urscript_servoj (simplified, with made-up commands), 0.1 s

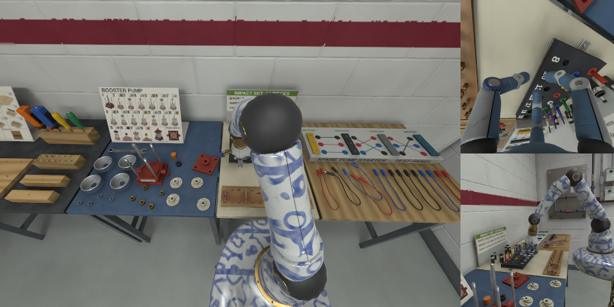R joints -35 28 -19 114 -3 28 28, 514 111 82, 24 -10 -97, 96 -12 25, 31, tips 0 -23 146, 20 12 146, -21 11 146. Torso joints 538. Base. Camera 16 153 727, 63 2 -78, 3 -100 0
servoj([-0.6049, 0.4893, -0.3296, 1.9898, -0.0442, 0.4877, 0.4922])
rq_move(200)
set_thumb([0.000, -0.023, 0.146])
set_index([0.020, 0.012, 0.146])
set_middle([-0.021, 0.011, 0.146])
set_torso([0.538])
set_base([0.000, 0.000, 0.0000])

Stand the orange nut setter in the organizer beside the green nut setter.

servoj([-0.4856, 0.4879, -0.2308, 1.9520, 0.0340, 0.6580, 0.3540])
set_thumb([0.000, -0.022, 0.146])
set_middle([-0.021, 0.012, 0.146])
